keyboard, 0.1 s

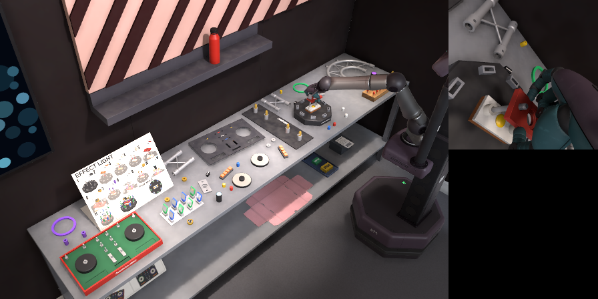R 513 1471 2079, 25 94 22, -60 -3 80, 24, tips 16 20 106, 16 74 107, 7 45 63, -10 43 56, -22 42 51. Base. Camera 1588, -1 67 75, 100 1 0

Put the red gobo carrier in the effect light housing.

> f11 x15
